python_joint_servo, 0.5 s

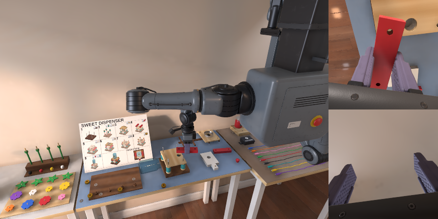R joints -10 6 1 138 -2 -20 -23, 513 -245 472, 95 7 30, 10 87 -49, 94. L joints 88 74 -114 140 -73 -19 48, 260 309 163, -1 -1 -100, 97 -26 0, 31. Torso joints 507. Base. Camera -555 608 845, 88 -19 -44, -22 -98 -2
right.servo_j([-0.175, 0.105, 0.020, 2.411, -0.036, -0.351, -0.403])
right.gripper.move(0.094)
left.servo_j([1.543, 1.288, -1.993, 2.443, -1.274, -0.336, 0.844])
left.gripper.move(0.031)
torso.move(0.507)
base.move(0.000, 0.000, 0.000)

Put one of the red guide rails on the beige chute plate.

right.servo_j([-0.175, 0.103, 0.019, 2.411, -0.035, -0.351, -0.406])
left.servo_j([1.511, 1.492, -1.986, 2.346, -1.228, -0.326, 0.849])
left.gripper.move(0.021)
